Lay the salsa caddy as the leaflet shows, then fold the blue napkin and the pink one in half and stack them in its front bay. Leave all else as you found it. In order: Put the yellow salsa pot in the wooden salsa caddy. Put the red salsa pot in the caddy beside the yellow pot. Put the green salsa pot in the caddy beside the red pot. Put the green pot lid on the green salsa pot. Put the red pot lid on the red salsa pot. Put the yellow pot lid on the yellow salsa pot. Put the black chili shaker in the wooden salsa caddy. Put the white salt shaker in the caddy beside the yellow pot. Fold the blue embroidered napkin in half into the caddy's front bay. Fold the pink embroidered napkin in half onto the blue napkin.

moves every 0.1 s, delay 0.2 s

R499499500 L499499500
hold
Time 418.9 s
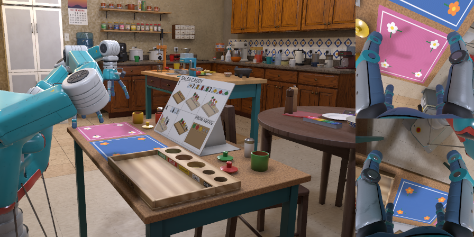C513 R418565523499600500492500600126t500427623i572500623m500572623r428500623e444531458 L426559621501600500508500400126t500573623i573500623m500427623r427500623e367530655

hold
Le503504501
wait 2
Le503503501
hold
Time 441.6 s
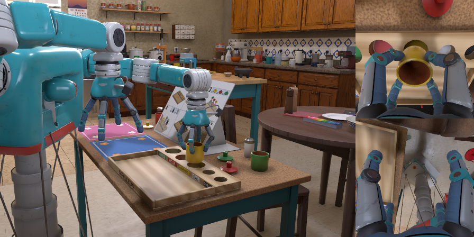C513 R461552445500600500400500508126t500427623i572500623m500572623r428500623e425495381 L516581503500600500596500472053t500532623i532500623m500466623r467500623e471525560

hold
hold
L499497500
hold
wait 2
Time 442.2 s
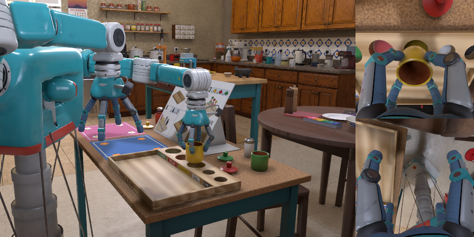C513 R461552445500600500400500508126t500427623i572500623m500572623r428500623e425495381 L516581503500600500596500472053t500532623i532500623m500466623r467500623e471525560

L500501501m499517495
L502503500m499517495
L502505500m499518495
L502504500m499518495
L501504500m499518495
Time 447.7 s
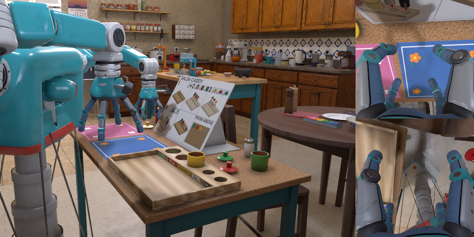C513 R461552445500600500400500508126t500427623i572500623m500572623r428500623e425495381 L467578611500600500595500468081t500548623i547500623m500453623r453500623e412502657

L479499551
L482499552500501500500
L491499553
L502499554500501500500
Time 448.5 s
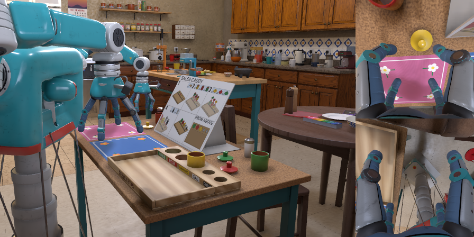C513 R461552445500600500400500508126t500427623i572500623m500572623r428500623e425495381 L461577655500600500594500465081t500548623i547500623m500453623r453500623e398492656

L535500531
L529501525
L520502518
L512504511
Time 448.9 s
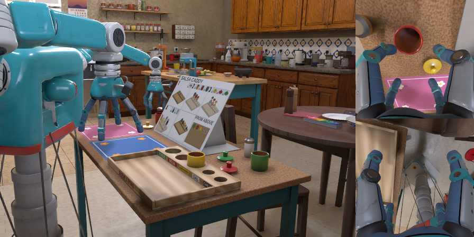C513 R461552445500600500400500508126t500427623i572500623m500572623r428500623e425495381 L476578670500600499593500464081t500548623i547500623m500453623r453500623e410503658

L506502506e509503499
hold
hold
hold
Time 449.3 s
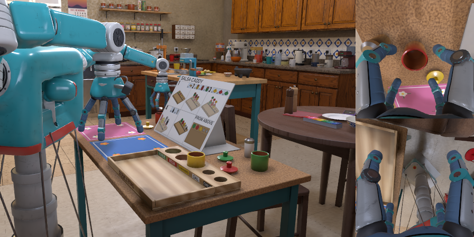C513 R461552445500600500400500508126t500427623i572500623m500572623r428500623e425495381 L481579675500600500593500464081t500548623i547500623m500453623r453500623e414505658

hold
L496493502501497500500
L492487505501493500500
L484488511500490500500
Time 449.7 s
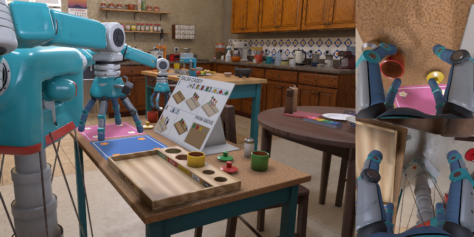C513 R461552445500600500400500508126t500427623i572500623m500572623r428500623e425495381 L481579675500600500593500464081t500548623i547500623m500453623r453500623e413505658

L476493516500489500500
L474499518500489500500
L477503516500490500500
L485507511500492500500
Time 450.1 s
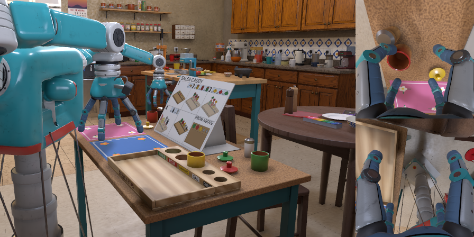C513 R461552445500600500400500508126t500427623i572500623m500572623r428500623e425495381 L473576680500600501598500478081t500548623i547500623m500453623r453500623e407500658

L492509505500495500500
L497506502500497500500
hold
hold
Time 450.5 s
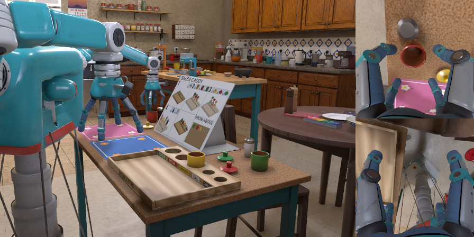C513 R461552445500600500400500508126t500427623i572500623m500572623r428500623e425495381 L468579684500600501599500489081t500548623i547500623m500453623r453500623e406500658

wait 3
L500499499
hold
hold
L500499500
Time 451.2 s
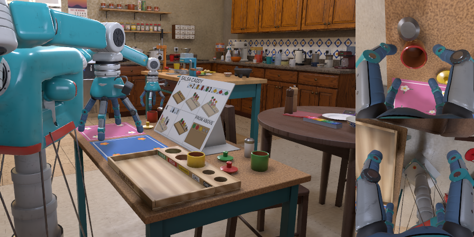C513 R461552445500600500400500508126t500427623i572500623m500572623r428500623e425495381 L468579684500600501599500489081t500548623i547500623m500453623r453500623e406500658

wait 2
L499503501
L499509502
L499514502
L499516501
L498516500
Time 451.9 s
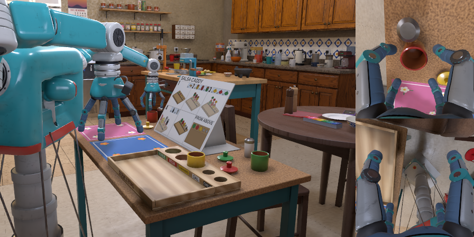C513 R461552445500600500400500508126t500427623i572500623m500572623r428500623e425495381 L468582684500600501599500489081t500548623i547500623m500453623r453500623e407501658

L499515500
L499512501
L499509500
L499504500
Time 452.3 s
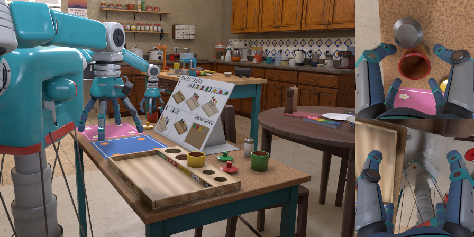C513 R461552445500600500400500508126t500427623i572500623m500572623r428500623e425495381 L468589684500600501599500489081t500548623i547500623m500453623r453500623e409504658

hold
hold
hold
Lt500495500i495500500m500505500r505500500
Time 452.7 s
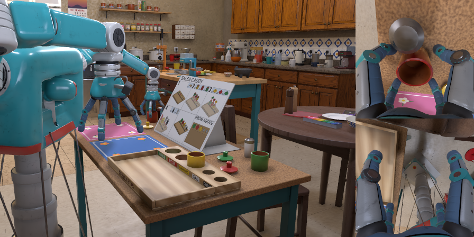C513 R461552445500600500400500508126t500427623i572500623m500572623r428500623e425495381 L468591685500600501599500489081t500547623i547500623m500453623r453500623e409505658

hold
Lt500495500i495500500m500505500r505500500
Lt500495500i495500500m500505500r505500500
L500499500t500495500i495500500m500505500r505500500
Lt500495500i495500500m500505500r505500500
Lt500495500i495500500m500505500r505500500
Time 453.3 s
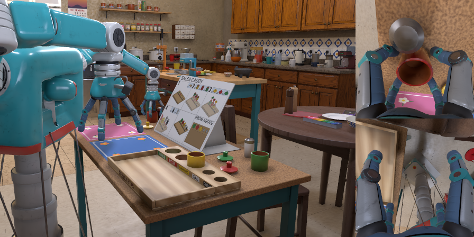C513 R461552445500600500400500508126t500427623i572500623m500572623r428500623e425495381 L468591685500600501599500489069t500541623i541500623m500459623r459500623e409505658

Lt500495500i495500500m500505500r505500500
Lt500495500i495500500m500505500r505500500
Lt500495500i495500500m500505500r505500500
Lt500499500i495500500m500499500r502500500
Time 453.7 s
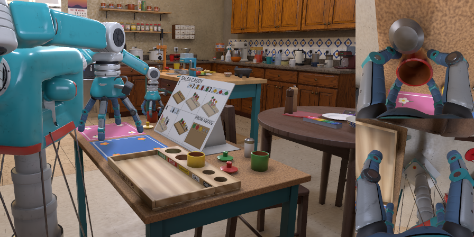C513 R461552445500600500400500508126t500427623i572500623m500572623r428500623e425495381 L468591685500600501599500489057t500535623i536500623m500464623r464500623e409505658

Lt500499500i500500501m500501500r501500500
Lt500494498i494500498m500508498r507500498
Lt500489497i487500496m500515496r514500496
Lt500486495i483500494m500519494r518500494
Lt500487496
L499494500r517500495
L499487500
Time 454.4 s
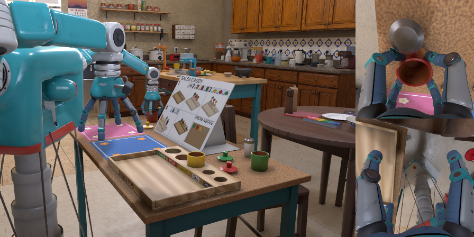C513 R461552445500600500400500508126t500427623i572500623m500572623r428500623e425495381 L468592685500600501599500489052t500532623i532500622m500466623r467500623e409505658

L499479497
L496472492
L490472481
L483480465
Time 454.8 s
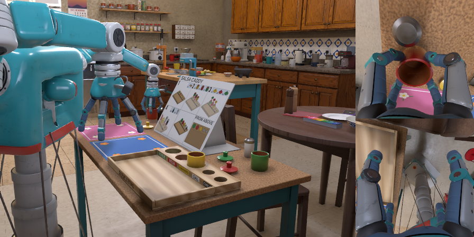C513 R461552445500600500400500508126t500427623i572500623m500572623r428500623e425495381 L467584683500600501599500489052t500532623i532500622m500466623r467500623e406501658

L479489454
L477495451
L480498450499501500500
L484499448e488491496
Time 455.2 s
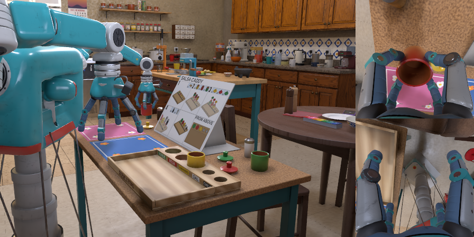C513 R461552445500600500400500508126t500427623i572500623m500572623r428500623e425495381 L459579666500600501599500489052t500532623i532500622m500466623r467500623e397490655

L491499446500501500500
L499498446500502500500
L506499446
L514499448499502500500
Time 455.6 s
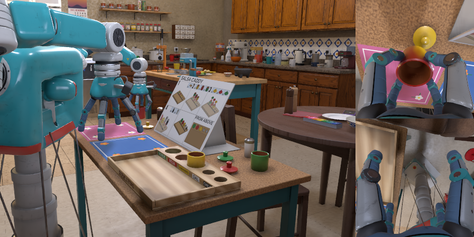C513 R461552445500600500400500508126t500427623i572500623m500572623r428500623e425495381 L455579643500600501599500487052t500532623i532500622m500466623r467500623e394488654

L518499449499502500500
L520499450500502500500
L522499450500502500500
L522498450500502500500
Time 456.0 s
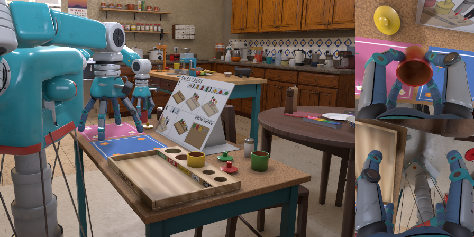C513 R461552445500600500400500508126t500427623i572500623m500572623r428500623e425495381 L463579620500600501599500484052t500532623i532500622m500466623r467500623e407498657

L522498450500502500500e550532491
L521499450500502500500e550529486
L521499450499502500500e549527480
L521499451499502500500e548524474
